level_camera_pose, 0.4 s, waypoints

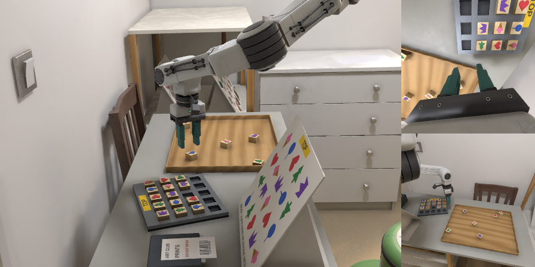R -53 537 1337, -1 100 1, -89 0 -45, 40. Base. Camera 660, -1 36 93, 100 3 0
R487634584499600501411500455040 B500500500

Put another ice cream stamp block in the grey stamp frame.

R502628614500600500419500441040
